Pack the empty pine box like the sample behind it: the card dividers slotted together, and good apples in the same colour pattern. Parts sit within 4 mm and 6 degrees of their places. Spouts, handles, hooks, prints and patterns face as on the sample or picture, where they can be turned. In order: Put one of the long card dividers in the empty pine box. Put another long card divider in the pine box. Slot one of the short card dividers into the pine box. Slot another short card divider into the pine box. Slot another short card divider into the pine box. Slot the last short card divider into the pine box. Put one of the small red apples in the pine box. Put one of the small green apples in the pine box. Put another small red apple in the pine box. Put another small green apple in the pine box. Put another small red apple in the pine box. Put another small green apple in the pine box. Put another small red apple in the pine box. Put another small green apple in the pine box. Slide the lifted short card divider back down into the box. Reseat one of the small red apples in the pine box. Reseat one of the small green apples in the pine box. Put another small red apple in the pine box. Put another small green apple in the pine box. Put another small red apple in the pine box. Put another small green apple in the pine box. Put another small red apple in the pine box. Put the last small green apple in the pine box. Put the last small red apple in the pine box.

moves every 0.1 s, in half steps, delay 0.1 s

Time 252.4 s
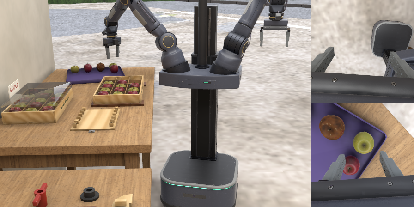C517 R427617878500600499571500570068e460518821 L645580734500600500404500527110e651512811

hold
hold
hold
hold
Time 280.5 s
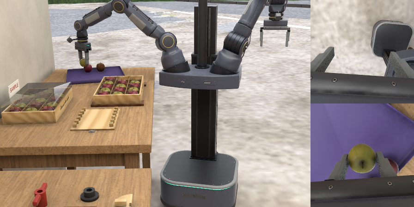C517 R387618845499600501430499572054e452526816 L645580734500600500404500527110e651513811

R580492418
R578492418
R578490420
R578490418
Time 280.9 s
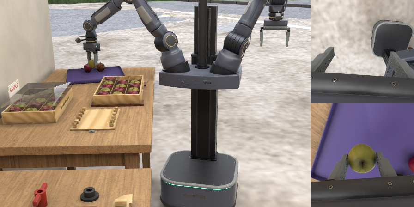C517 R403617828499600501430499572054e467514814 L645580734500600500404500527110e651512811

R578490418
R578492418
R578492418
R578492418
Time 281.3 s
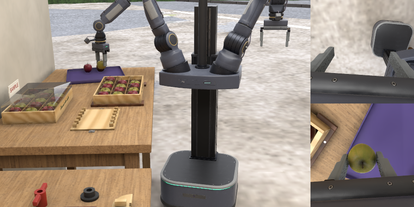C517 R419615811499600501430499572054e479507820 L645580734500600500404500527110e651512811

R581490416
R578492420
R576494421
R573502423
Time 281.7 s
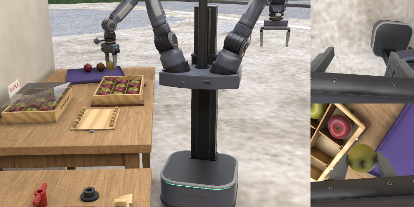C517 R435614794499600501430499572054e485505827 L645580734500600500404500527110e651512811

R566512432
R551532446
R534546465
R517550484
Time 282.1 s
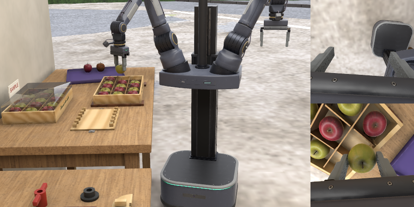C517 R449617780499600501430499572054e484505825 L645580734500600500404500527110e651512811

R505542495
R500524502
R500508502
hold
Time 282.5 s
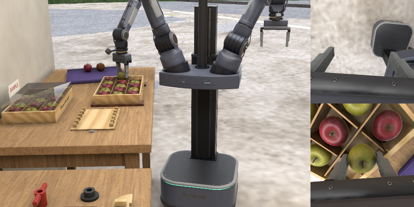C517 R451625778500600501430499572054e481506817 L645580734500600500404500527110e651512811

hold
hold
hold
R500498502
hold
R500500502
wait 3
R500502502
R500508502
R500512502
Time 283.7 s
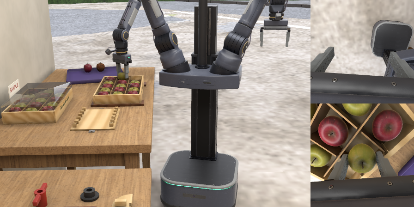C517 R451625778500600501430499572054e481506817 L645580734500600500404500527110e651512811

R500512502
R500510502
R502510502
R502510500
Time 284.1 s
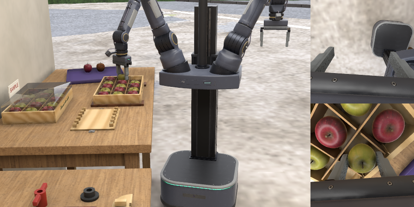C517 R450628778500600501430499572054e480507814 L645580734500600500404500527110e651512811

R500512500
R500512500498500500500
R500510502
R502510502
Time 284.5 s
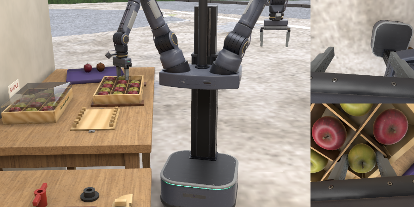C517 R450631778500600500430500572054e478507812 L645580734500600500404500527110e651512811

R502510502
R500512500
R500510500500500500510
R500504500500500500503
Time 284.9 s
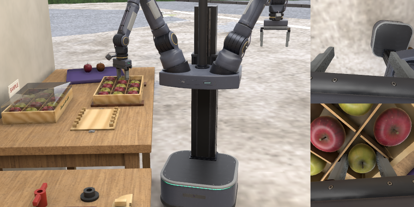C517 R451633778500600500430500572054e477508810 L645580734500600500404500527110e651512811

hold
hold
hold
R500502502500500500500
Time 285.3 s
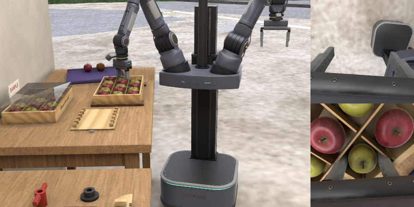C517 R451633778500600500430500572058e477508810 L645580734500600500404500527110e651512811

hold
hold
hold
hold
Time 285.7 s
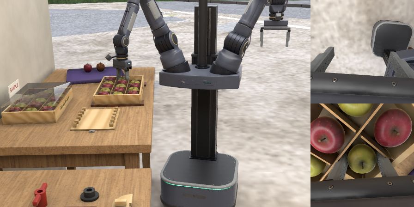C517 R450633778500600500430499572057e477508809 L645580734500600500404500527110e651512811

hold
hold
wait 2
R502498500
R502478500
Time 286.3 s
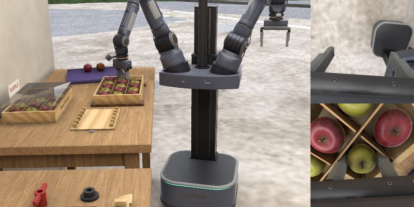C517 R450633778500600500430499572057e477508809 L645580734500600500404500527110e651512811

R502452500
R502430502
R499426506
R484436524500504500500
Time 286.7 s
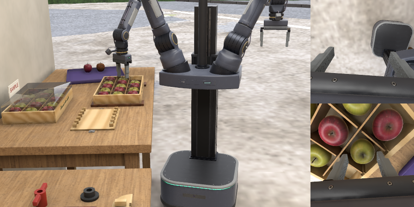C517 R451625778500600500430500572057e481506817 L645580734500600500404500527110e651512811

R468454545500508500511
R455474568500520500500
R449486577500532500500
R446494580500538500500
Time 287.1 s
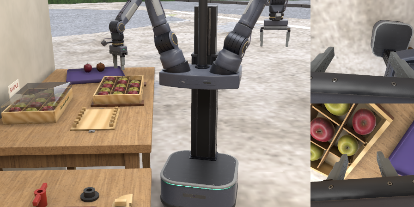C517 R445615786500600500435500576057e485505829 L645580734500600500404500527110e651512811

R446498580500540500500
R447500578500542500500
R447500576502542500500
R447500578502542500500
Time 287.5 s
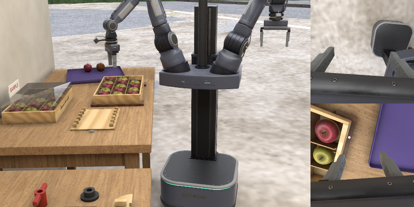C517 R434615802500600499459501591068e486504830 L645580734500600500404500527110e651512811

R449500575500540500500
R449498577500542500500
R449498579500542500500
R449500579502540500500
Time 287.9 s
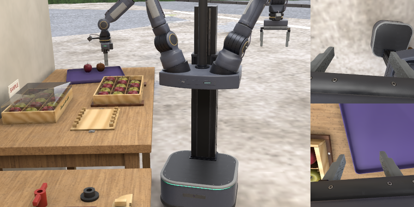C517 R422614820500600500491500600068e483505825 L645580734500600500404500527110e651512811

R447500578502540502500
R447500574500540502500
R449500577500542500500
R449500579500542500500
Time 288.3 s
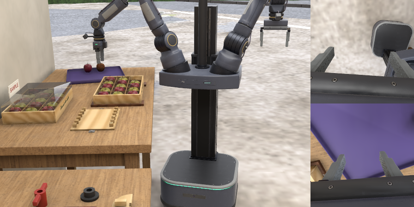C517 R412615835500600500520500598068e474509818 L645580734500600500404500527110e651512811

R449500577500540500500
R449498577500540500500
R449498577502540500500
R449500575502540502500
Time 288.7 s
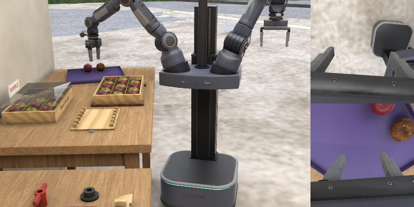C517 R401614851501600500548500588068e460518815 L645580734500600500404500527110e651512811

R449504577500540502500
R449508577500534500500
R454516572500526500500
R465524555500516500500
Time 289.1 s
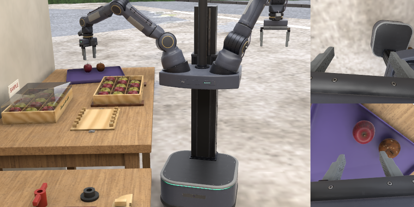C517 R390616867501600500568500573068e448530818 L645580734500600500404500527110e651512811

R478526533
R492518515
hold
hold
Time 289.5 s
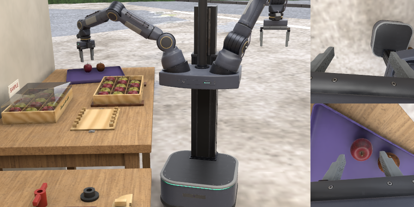C517 R386620873501600499572500569068e442539824 L645580734500600500404500527110e651512811

hold
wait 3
R502496498
hold
R502498498
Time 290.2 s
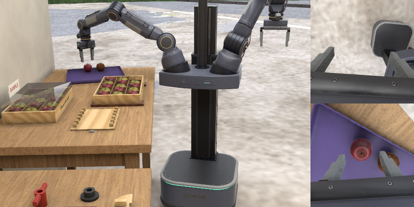C517 R386620873501600500572500569068e442538824 L645580734500600500404500527110e651512811

hold
hold
R500514498
R499534496500500502500
R501550496
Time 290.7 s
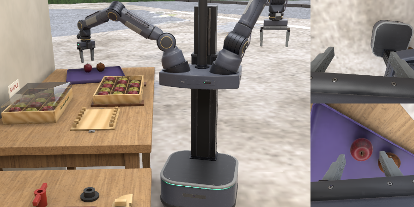C517 R386622872500600500572500569068e442538823 L645580734500600500404500527110e651512811

R502556498
R502546500
R500534500
R502516500
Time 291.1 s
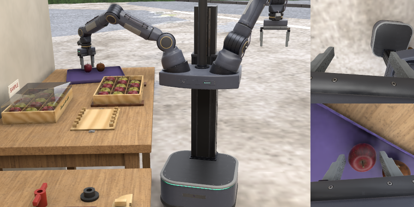C517 R386632872500600499572500570068e439543824 L645580734500600500404500527110e651512811

hold
hold
R502498500502500500480
Re497504493
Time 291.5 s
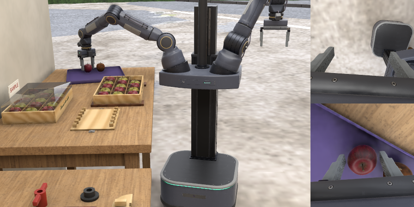C517 R386634872500600500572501569068e439544824 L645580734500600500404500527110e651512811

R502498500500500500500
hold
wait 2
R500498498500500500494
hold
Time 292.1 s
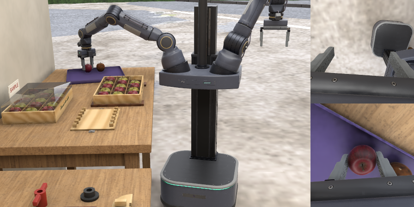C517 R386634872500600500572500569053e439544823 L645580734500600500404500527110e651513811

hold
R502498500
hold
R502494500
R502476500
R505456497
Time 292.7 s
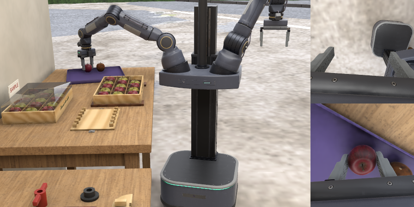C517 R386633872500600500572500569053e439544823 L645580734500600500404500527110e651513811

R520440479
R539440458
R557450436
R569468424
